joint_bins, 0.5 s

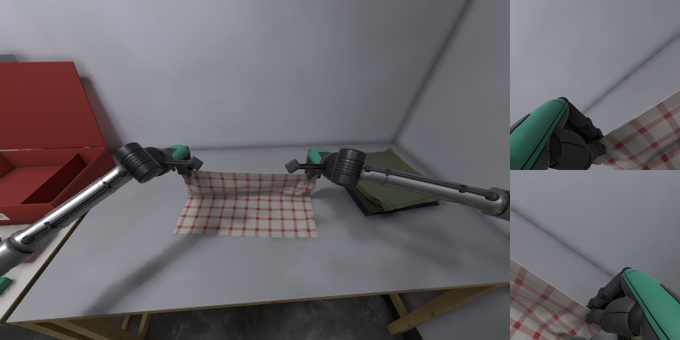R joints 86 53 -89 111 27 -62 77, 605 -167 124, 29 0 -96, 96 -4 29, 0, tips 14 46 125, 22 52 126, 4 50 127, -13 46 122, -28 49 109. L joints 48 48 -41 109 24 -64 46, 615 208 131, 30 -1 -95, -95 2 -30, 0, tips 16 -42 124, 22 -51 126, 4 -44 124, -12 -47 122, -28 -49 109. Torso joints 212. Base. Head 0 30. Camera 163 0 511, 77 0 -64, 0 -100 0

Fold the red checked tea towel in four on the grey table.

103 143 122 159 65 122 165 0 128 128 128 128 128 128 128 128 128 128 128 128 128 128 128 86 147 134 160 80 149 166 0 128 128 128 128 128 128 128 128 128 128 128 128 128 128 128 128 128 128 128 128 128
